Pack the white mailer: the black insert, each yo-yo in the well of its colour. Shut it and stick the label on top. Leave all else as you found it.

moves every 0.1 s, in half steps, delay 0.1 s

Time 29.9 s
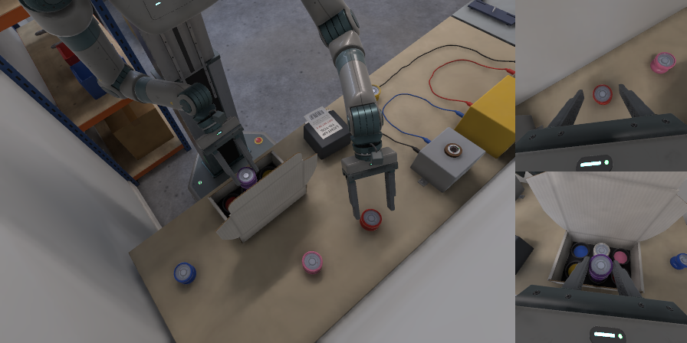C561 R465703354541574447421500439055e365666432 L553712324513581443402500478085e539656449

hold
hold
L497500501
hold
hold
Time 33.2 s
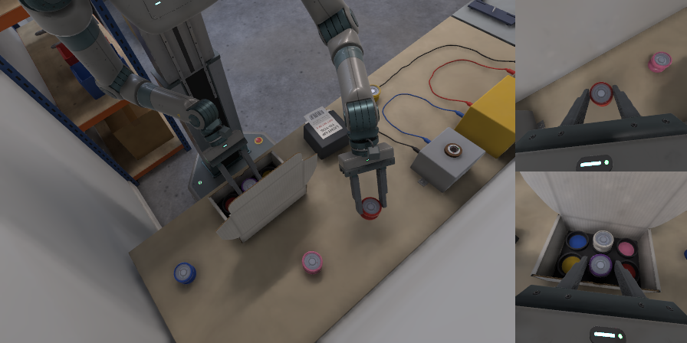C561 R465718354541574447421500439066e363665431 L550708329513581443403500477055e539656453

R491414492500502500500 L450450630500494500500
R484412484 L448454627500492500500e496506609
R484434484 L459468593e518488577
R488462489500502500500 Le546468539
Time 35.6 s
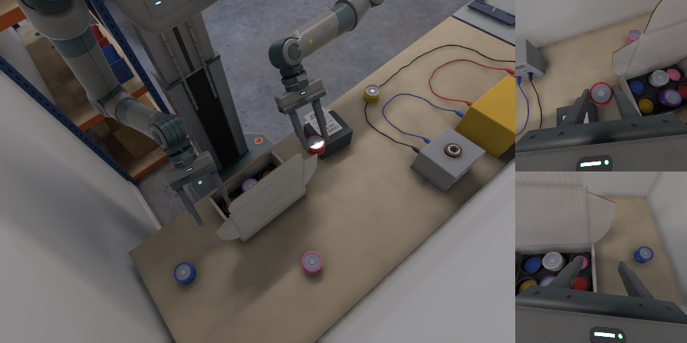C561 R441703323527578443410501457085e358668414 L515695374526581448411500454055e557644468

R403510386503524502500 L362510440500490500500e374572390
R405510387503524502500 L361510437500490500500e369562394
R415518394503522502500 L361510437500490500500e365550396
R428528403503518502500 L361510437500490500500e363540402
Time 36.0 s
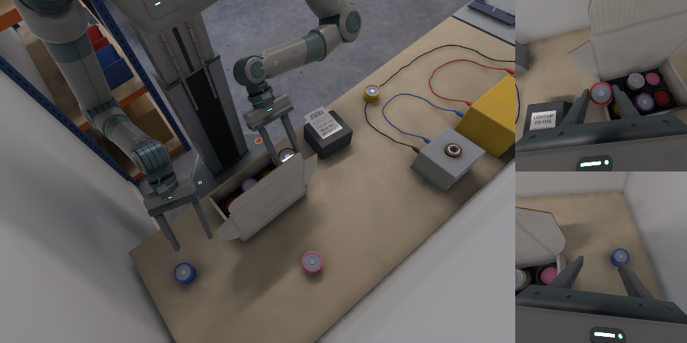C561 R426706305519580443405501469085e355669403 L494697364530581450414500449055e538657450

R448536424503514502500 L363510438500490500500e362530408
R469540445 L363510438500490500500e360522414
R487534469 L365510439499490502500e361512423
R495524487 L368510442499492502500e364504429
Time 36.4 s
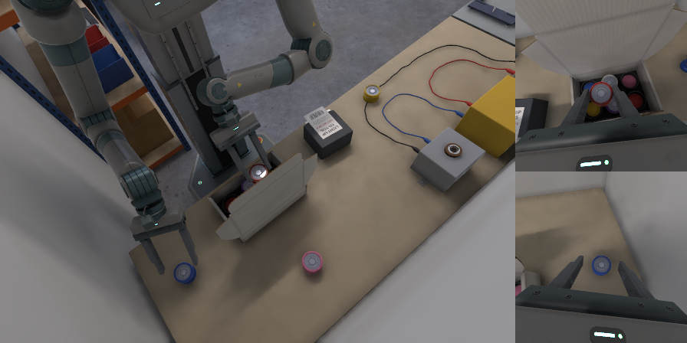C561 R417711291513581443403500477085e354668395 L472699353533581452417501444055e516663435

L387510452499492502500e384498443
L414512463
L445512477
L471512490
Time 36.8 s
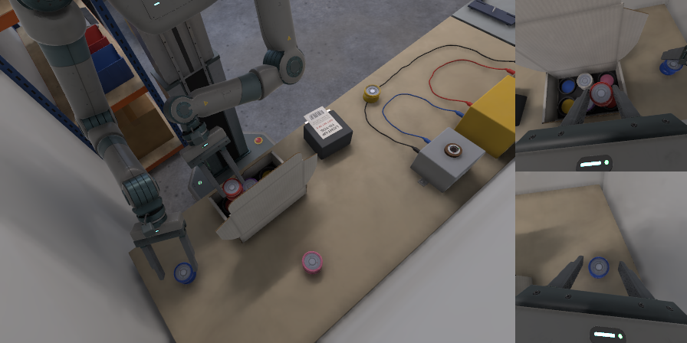C561 R416715289513581443402500478085e355669394 L453701344536581453420500440055e496663425

hold
hold
hold
hold
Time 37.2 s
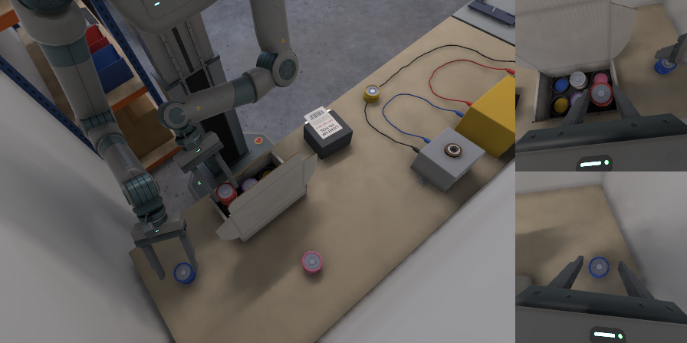C561 R416715289513581443402500478085e355669394 L450703343535581453420500440055e493663424

hold
R501498503 L501498503500498500500
L503498502
hold
L502498504
hold
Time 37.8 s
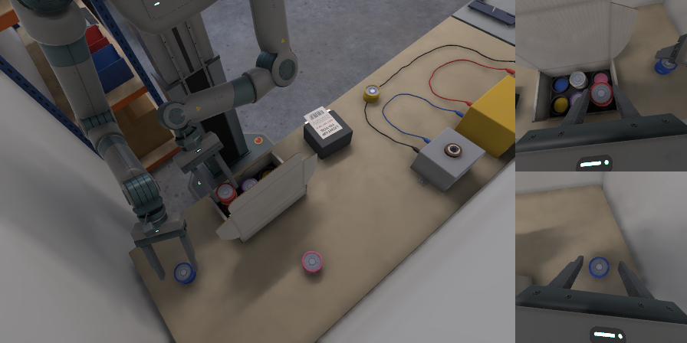C561 R416715289513581443402500478085e355669394 L450703343536581454421500439055e493663424

hold
L501498503
hold
L501500503
L501508503
L501518503
L501538503
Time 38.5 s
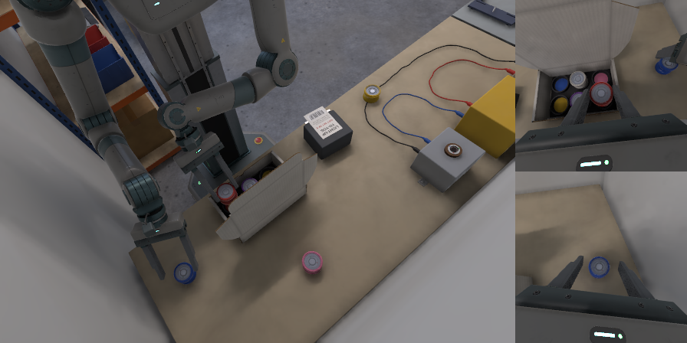C561 R416715289513581443402500478085e355669394 L450704343536581454421500439055e493663424

R501498503 L501554503
R502504501 L499562502e499506512
R502512501 L499562504e499504509
R502526501 L499554504
